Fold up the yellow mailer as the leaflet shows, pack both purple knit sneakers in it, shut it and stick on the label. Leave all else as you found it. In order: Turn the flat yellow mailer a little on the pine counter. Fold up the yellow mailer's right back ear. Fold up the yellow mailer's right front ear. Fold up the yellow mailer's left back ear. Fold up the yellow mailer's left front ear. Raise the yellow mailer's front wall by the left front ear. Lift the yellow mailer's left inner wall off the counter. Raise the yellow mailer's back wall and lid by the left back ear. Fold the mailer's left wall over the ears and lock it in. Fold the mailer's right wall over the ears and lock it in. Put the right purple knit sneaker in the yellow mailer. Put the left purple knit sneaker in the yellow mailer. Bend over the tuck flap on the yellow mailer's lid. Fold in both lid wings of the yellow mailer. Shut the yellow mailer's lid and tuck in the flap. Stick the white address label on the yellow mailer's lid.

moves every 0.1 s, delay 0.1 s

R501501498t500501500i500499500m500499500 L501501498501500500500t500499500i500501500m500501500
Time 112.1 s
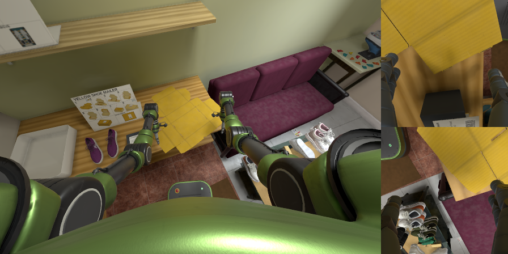C563 R559717366500600501493499600126t500425646i512574647m488574647e558634297 L440724347500600501507501400126t500575645i512426647m488426647e444641279

R503500506505507499500t500509500i500491500m500491500 L502497504503495503500t500491500i500509500m500509500
R507500520513518496500t500512500i500488500m500488500 L503493514508488508500t500488500i500512500m500512500
R511498530521528495500t500511499i500489499m500489499 L506487521512481512500t500489500i500511500m500511500
R513496535523534495500t500510499i500490499m500490499 L508485523514476513500t500498500i500500499m500500499
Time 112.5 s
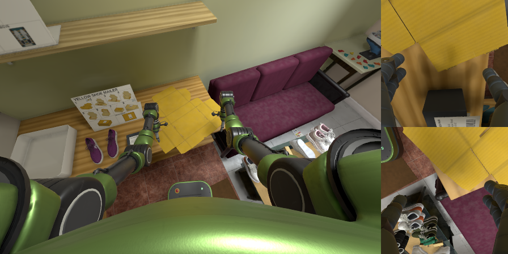C563 R560717369503600508504492600111t500435646i512563647m488563647e558634296 L440723350495600505515506401112t500565646i512436647m488436647e445641278

R514494534523537497500t500511500i500489500m500489500 L510483522515474511500t500492501i500506501m500506501
R513492532521538498500t500512500i500488500m500488500 L511483521515474510500t500497500i500504500m500504500
R513491529519539501500t500512500i500488500m500488500 L512482519514473508500
R512489527518540503500t500512500i500488500m500488500 L514481517513473506500t500496500i500504500m500504500
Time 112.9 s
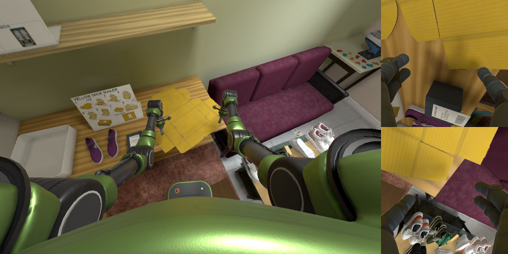C563 R565714385518593531549464580081t500450645i512548647m488548647e560637294 L443717360476595519544528415100t500559646i512442647m488442647e448643277

R511488523516540505500t500512500i500488500m500488500 L516479514512472504500t500485501i500511501m500511501
R510487519515540507500t500512500i500488500m500488500 L518479510512471503500t500497500i500503500m500503500
R509485516514540510500t500512500i500488500m500488500 L520478506511471501500t500504499i500497499m500497499
R508484514513539512500t500512500i500488500m500488500 L522478503510471500500i500494499m500494499
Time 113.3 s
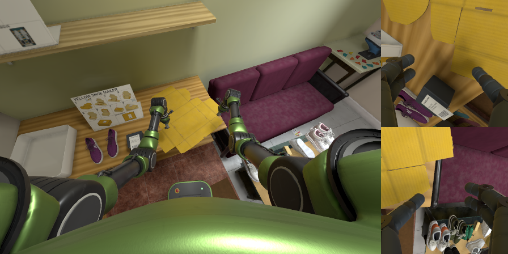C563 R568710392528589536581458541052t500465646i512534647m488534647e561639291 L448710364465591522568540439090t500554646i512447647m488447647e450644274

R506484512512539514500t500512500i500488500m500488500 L524478501509471498500
R504484510510538516500t500512500i500488500m500488500 L526478500509470496500
R501484509509538519500t500504499i500497499m500497499 L528479497508470494500t500501500
R500482509509537521500t500512496i500491497m500491497 L530479495507470492500
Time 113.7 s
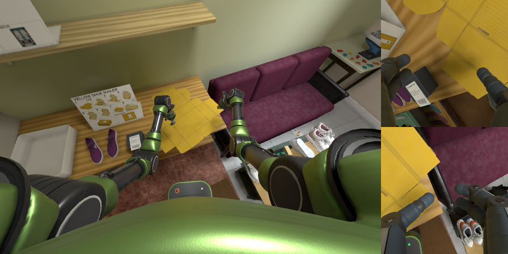C563 R569704397528590534596472494026t500478645i512521646m488521646e562640288 L456702365461590518586542471098t500558646i512443647m488443647e452645271

R498482508508536523500t500503500i500498500m500498500 L533479493505471490500
R497481508508535524500t500509497i500492498m500492498 L535478492504472489500
R495479508507534526500t500498502i500500502m500500502 L537478490503472487500
R493477509506532527500t500504500i500497500m500497500 L539478489502472486500
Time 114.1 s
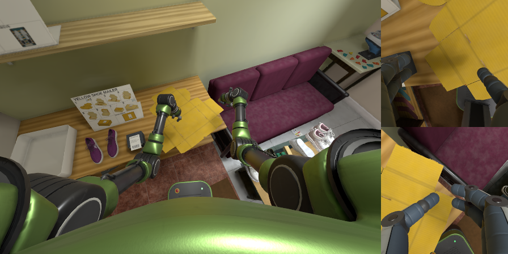C563 R568698400519593533590497457014t500485643i512516645m488516645e563642286 L466695363467594512594534500099t500559646i512443647m488443647e453646269

R492475509506531529500t500509497i500493498m500493498 L541478488501473485500
R491473509506529531500t500497501i500501500m500501500 L543476487500474483500
R491471509506528533500 L545475486499475482500
R491468509506526534500i500505502m500505502 L546474484497476481500
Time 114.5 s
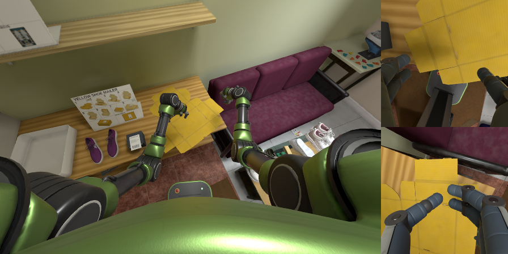C563 R564688404495593537560532427014t500484644i512515645m488515645e564643282 L482686359485599504593513535099t500559646i512443647m488443647e455647266

R492473507505520527500 L538479487497481484500
R496484504503512516500
L509496496
L503500498
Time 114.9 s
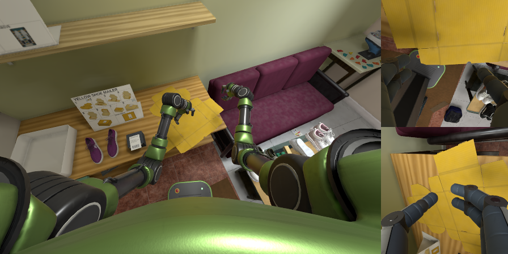C563 R561681407481588543536547419019t500481645i512518647m488518647e564644281 L491681356498600500587502550099t500559646i512443647m488443647e456648264

hold
hold
hold
hold
R503501497 L502501497
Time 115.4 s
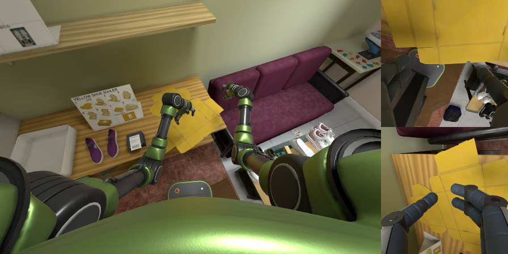C563 R561681407481588543536547420019t500481645i512518647m488518647e564644280 L492681356498600499587502549099t500559646i512443647m488443647e456648264

R503501496 L502501497
hold
hold
hold
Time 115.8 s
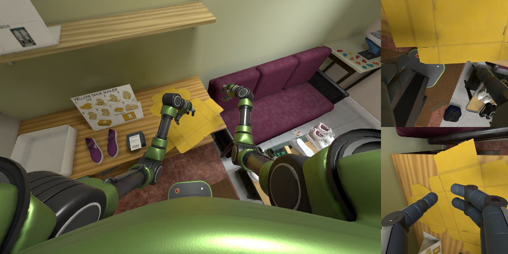C563 R561681406481588543536547420019t500481645i512518647m488518647e564645280 L492681355498600500587502549099t500559646i512443647m488443647e456648264

hold
B502496503
B509487510
B519474519
L505501501 B528463527
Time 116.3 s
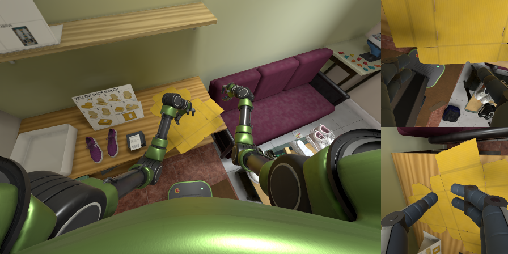C563 R562681407481588543536547420019t500481645i512518647m488518647e566645281 L493681356499600500587501549099t500559646i512443647m488443647e458648265

B534455533
B537453536
B536455536
B531462531
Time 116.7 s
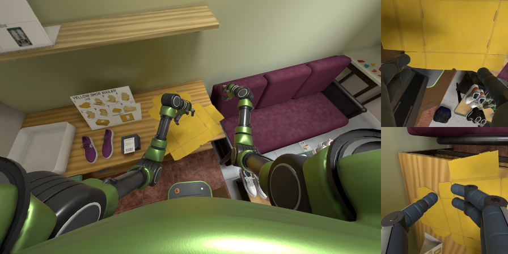C564 R558682402480588542536547419019t500481645i512518647m488518647e558645273 L488681351498600499587503549099t500559646i512443647m488443647e449648257

B523472523
B512485513
hold
hold
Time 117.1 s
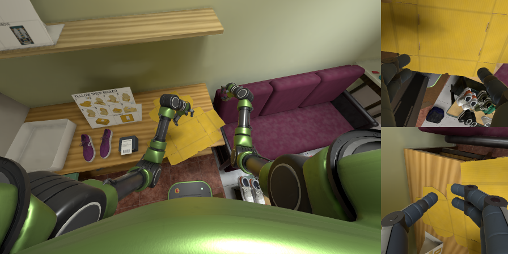C564 R558681401481588543536547419019t500481645i512518647m488518647e559645272 L488681351498600499587502549099t500559646i512443647m488443647e451648256

hold
hold
hold
hold
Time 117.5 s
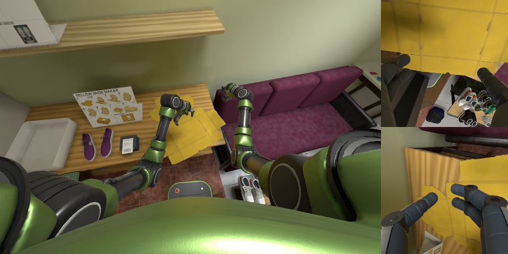C563 R559681403481588543536547420019t500481645i512518647m488518647e561645275 L490680352498600500587502549099t500559646i512443647m488443647e453648259

hold
hold
hold
hold
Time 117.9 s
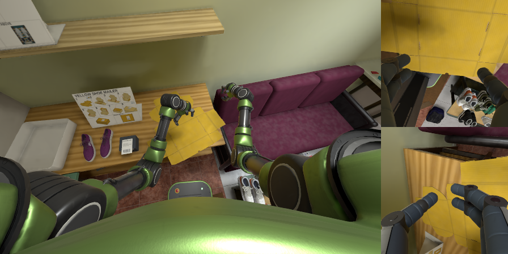C564 R559681402480588543536547419019t500481645i512518647m488518647e560645274 L489681352498600499587502549099t500559646i512443647m488443647e452648258

hold
hold
R499500498 L499500499
R499502498 L499502498
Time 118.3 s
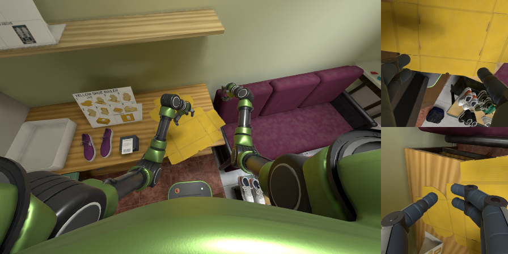C564 R559681403481588543536547420019t500481645i512518647m488518647e560645274 L489681352498600499587502549099t500559646i512443647m488443647e452648259

R499506497e502498519 L499507497e502501517
R499512497e502504520 L499514497e503507517
R499519497e502512520 L500520498e503514518
R500525499e502514520 L500525499e503517518
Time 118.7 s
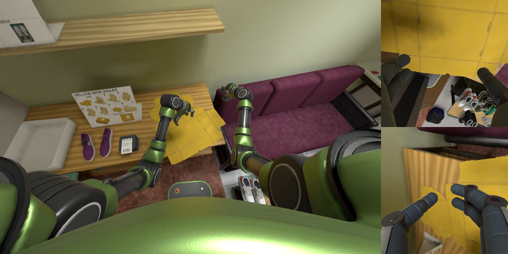C564 R559681403481588543536547420019t500481645i512518647m488518647e560645274 L489681352498600499587502549099t500559646i512443647m488443647e452648259

R500530499e502516520 L500530499e502519517
R500532499e502516520 L500532499e502520516
R499530498e502517519 L499530498e502520516
R499527498e502517520 L499528498e502520516
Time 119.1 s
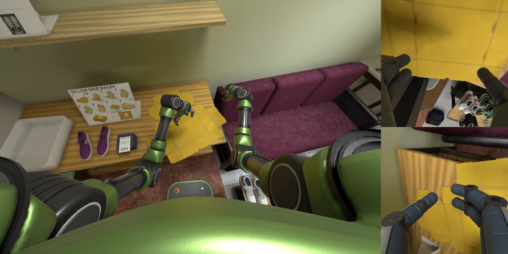C564 R559683403481588543536547419019t500481645i512518647m488518647e560645274 L489682352498600499587502549099t500559646i512443647m488443647e452648258

R499525498e502517520 L499527498e502520517
R499526498e502517520 L500527498e503520517
R499525498e502517519 L500526498e503520517
R499526498e502517519 L500526498e503520517
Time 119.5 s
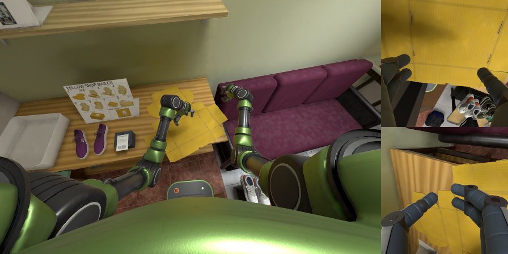C564 R559683403481588543536547419019t500481645i512518647m488518647e560645275 L489682352498600499587502549099t500559646i512443647m488443647e452648259

R500525498e502517519 L500525499e502520517
R500526498e502517519 L500526499e502520516
R500525498e502517519 L499526498e502520516
R499525499e502517519 L499527498e502520516
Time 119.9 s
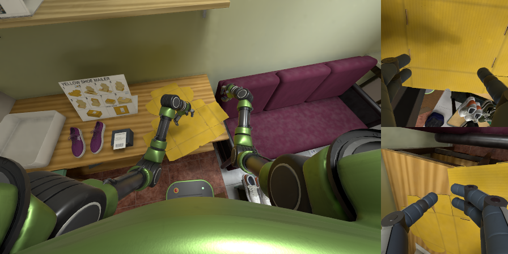C564 R559683403481588543536547420019t500481645i512518647m488518647e560645275 L489682352498600499587502549099t500559646i512443647m488443647e452648259

R499525499e502517519 L499527498e502520516
R499526499e501517518 L500527499e502520516
R499526498e501517518 L500526499e502520516
R499525498e501517518 L500525498e502520516
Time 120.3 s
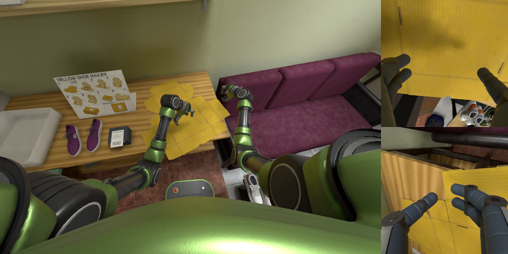C564 R559683403481588543536547419019t500481645i512518647m488518647e560645276 L489682353498600499587502549099t500559646i512443647m488443647e452648259

R499524498e501517517 L500525498e502520515
R500525498e502517518 L500526498e502520515
R500525498e502517517 L499526499e502520515
R500525498e502517517 L499526499e502520515
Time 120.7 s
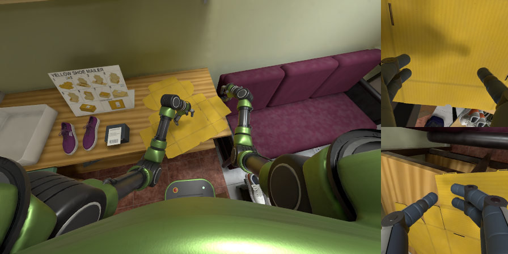C564 R559683403481588543536547420019t500481645i512518647m488518647e560645276 L489682353498600499587502549099t500559646i512443647m488443647e452648260

R499522499e501517517 L499523499e502520515
R499518499e501517517 L500519498e503519516
R499512499e501510517 L500512498e503512516
hold
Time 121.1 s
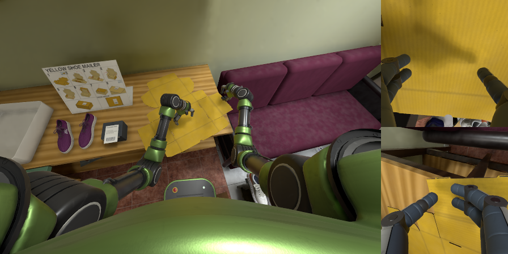C564 R559681404481588543536547420019t500481645i512518647m488518647e560645276 L489680353498600499587502549099t500559646i512443647m488443647e452648260

hold
hold
L500510500
L500518502
L501522503
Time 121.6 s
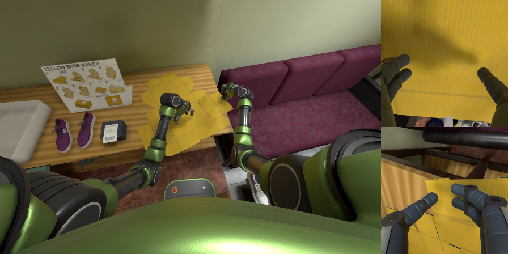C564 R559681404481588543536547420019t500481645i512518647m488518647e560645276 L489681353498600499587502549099t500559646i512443647m488443647e452648260

L501521502
L501518501500500499500
L500515500
L499510500500502500500
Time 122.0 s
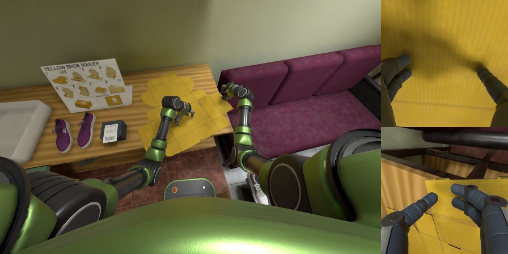C564 R559681404481588543536547420019t500481645i512518647m488518647e560645276 L490687354499600499587501549098t500558646i512443647m488443647e452648260

L498510501499505501500
L498510503499510501500
L499510504499514501500t500502500
L499510505499518501500
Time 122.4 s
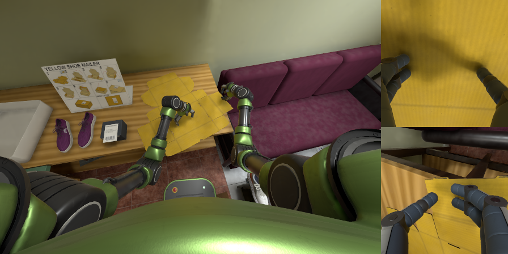C563 R559681404481588543536547420019t500481645i512518647m488518647e561645278 L490688356499600500590501544099t500557645i512441646m488442646e452647264

L499509506499520501500
L500509506499521501500t500503500i500502501
L500510505499521501500m500502501
L500510504500519501500t500503500i500503501
